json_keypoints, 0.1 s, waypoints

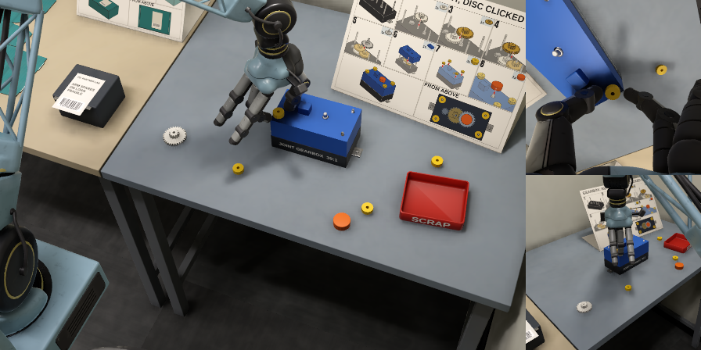R 680 -237 119, 0 0 -100, -81 58 0, 33, tips 0 -29 176, 30 122 159, 0 27 178, -30 125 157. Base. Camera -259 -683 1291, 52 28 -80, 39 -92 -6
{"arm": {"points": [679.7, -237.4, 239.5, 701.1, -252.6, 119.5, 658.4, -221.9, 119.5], "thumb": [0.0, -29.1, 175.6], "index": [30.3, 122.1, 159.3], "middle": [0.0, 26.9, 178.1], "ring": [-30.3, 124.9, 156.8]}, "base": [0.0, 0.0, 0.000]}

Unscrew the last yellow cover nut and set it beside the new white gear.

{"arm": {"points": [679.0, -237.8, 239.9, 698.7, -251.0, 119.9, 659.9, -223.8, 119.9], "thumb": [0.0, -25.1, 175.6], "index": [30.3, 125.4, 156.1], "middle": [0.0, 21.9, 178.1], "ring": [-30.3, 125.8, 156.5]}, "base": [-0.2, -0.1, 0.000]}
